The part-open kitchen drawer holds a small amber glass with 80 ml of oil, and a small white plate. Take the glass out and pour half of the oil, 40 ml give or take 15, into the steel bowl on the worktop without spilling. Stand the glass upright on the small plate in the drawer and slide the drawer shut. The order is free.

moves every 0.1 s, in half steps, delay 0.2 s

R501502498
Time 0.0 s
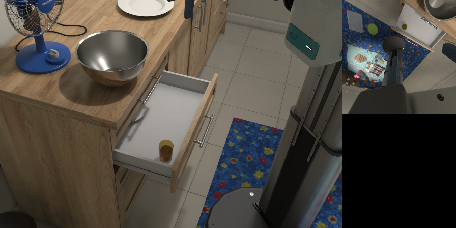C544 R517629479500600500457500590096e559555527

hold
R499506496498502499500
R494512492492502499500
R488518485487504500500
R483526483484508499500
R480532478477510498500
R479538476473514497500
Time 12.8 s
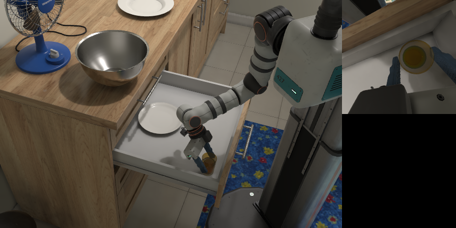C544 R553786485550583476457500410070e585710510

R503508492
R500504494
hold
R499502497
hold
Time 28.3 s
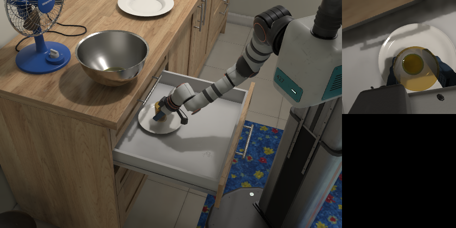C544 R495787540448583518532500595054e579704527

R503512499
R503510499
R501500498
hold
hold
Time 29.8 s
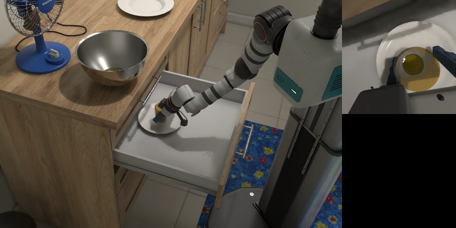C544 R494789540448583518533500595076e578705526

R504492489
R508480482
R524462479
R539444480501500498500
R553434476498502493500
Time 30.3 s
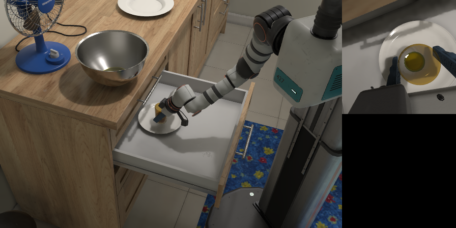C544 R495786538448583518533500595076e580704527

R568438469493504485474
R583460461490506475500
R594480456487508470460
R599490458486508468460
R600494461485508465463
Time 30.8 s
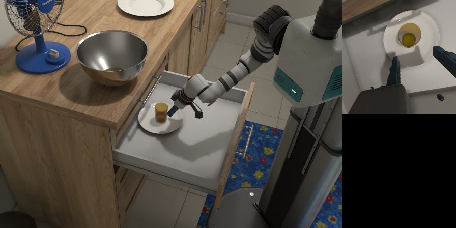C544 R515770530461591516537500593063e596693541

R600494461485508465500
R600492461484508467500
R599492458482508466500
R598492456482510466500
R599490454482510466500
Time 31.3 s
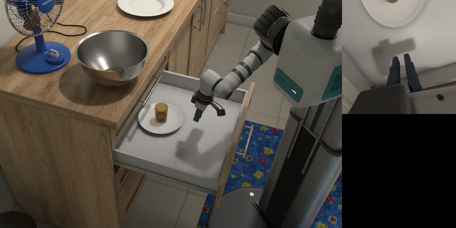C544 R539767520488599506544500590014e602687545

R599490448482508466500
R597494441481508468500
R595498434480510467500
R593508427480510467500
R583520425481508470500
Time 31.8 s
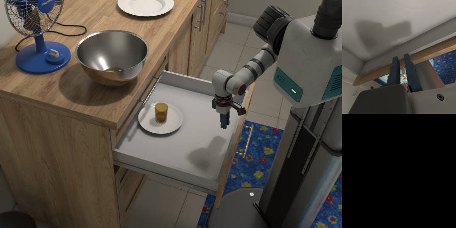C544 R566764507517598489552500585014e612685542

R565534434483506475500
R545542450487506483500
R523538472491504488500
R508526490
R501514498499500497500
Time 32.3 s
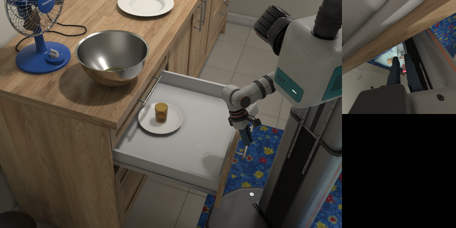C544 R586770490538588472559500581014e624692520

hold
hold
R493502502
R483502505
R474502508
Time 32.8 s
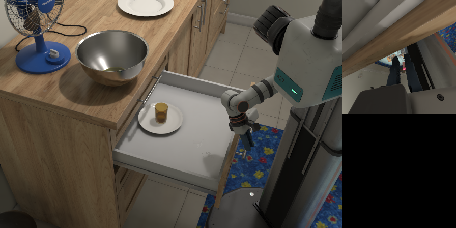C544 R587774489540587470559500581014e623694520

R469502510
R464502511503500503500
R459502513507500509500
R445504519512500519500
R430506524517502525500
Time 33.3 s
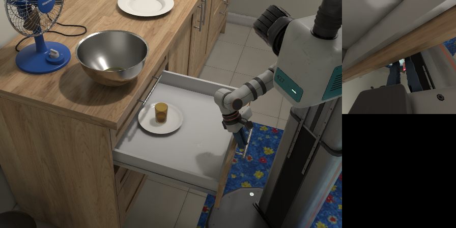C544 R580774491540587471559500581014e616696525

R415506530520502528500
R410504532522500529500
R410504532524500529500
R412504533524502529500
R415506532522502529500
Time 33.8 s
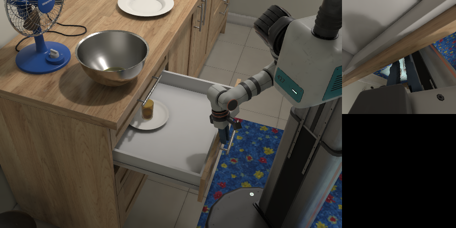C544 R561774498519597486560500580014e612698525

R417506532522500529500
R419506531522500529500
R420504529522502529500
R420504529522502529500
R419504531524500529500
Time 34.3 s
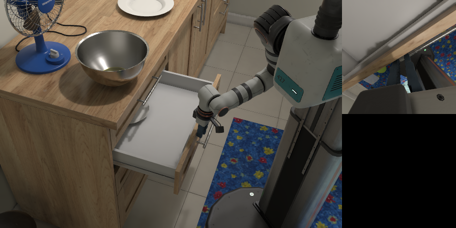C544 R538775507491599507560500580014e605703521

R419506531524500529500
R422506530522502529500
R422504530522502529500
R419504531522502529500
R419504531522500529500
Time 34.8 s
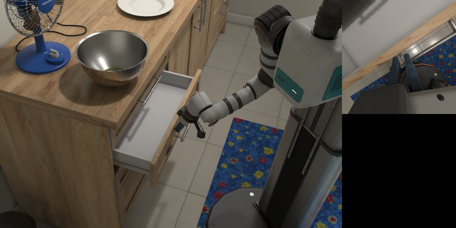C544 R516776516465589528561500579014e597707516

R419504531524500529500
R424504529522502527500
R429504526519502524500
R442504522516500520500
R451502519513500517500
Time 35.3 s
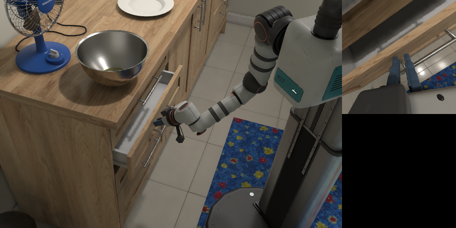C544 R494777524443569545562500578014e583710511

R464502513510500514500
R471502509507500509500
R478502507506500506500
R483502505504500506500
R488504504502500505500
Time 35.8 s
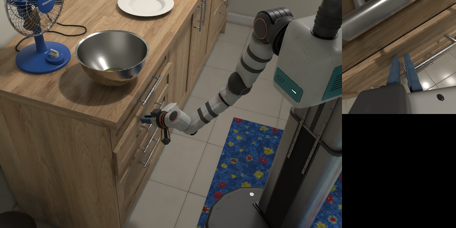C544 R481777529434553553563500578014e569709508

R490502503503500503500
R491502501
R493502502
hold
R496502501
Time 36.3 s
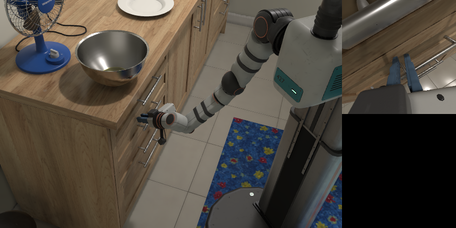C544 R478777530432549555563500578014e564707507

R505498498
R520494492500500500540
R548486483502500501540
R572478474501500503540
R581476473499500502540
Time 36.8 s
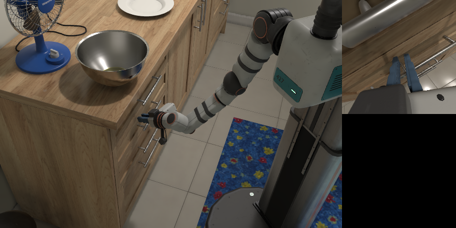C544 R481776529432549555562500578014e572709508

R577478474500500500540
R556484479500500500540
R534490487502500501526
R517496493
hold
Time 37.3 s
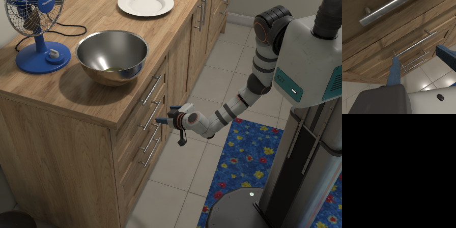C544 R498771523432549554563500578095e589710511

hold
hold
hold
hold
hold
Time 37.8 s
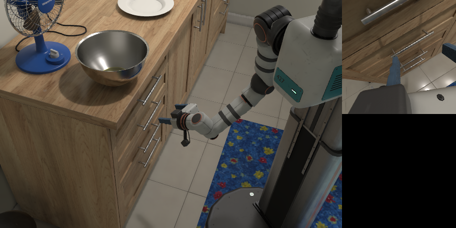C544 R500770522432549555563500578095e591709510

hold
hold
hold
hold
hold
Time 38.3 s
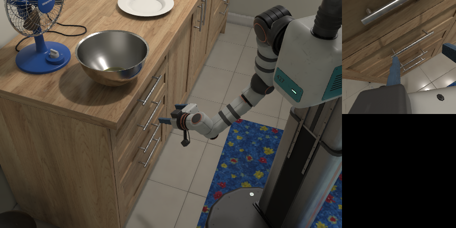C544 R500770522432549555563500578095e591709510

hold
hold
hold
hold
hold
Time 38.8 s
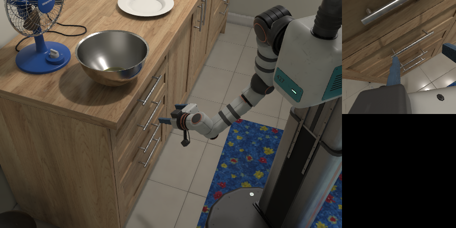C544 R500770522432549555563500578095e591709510

done
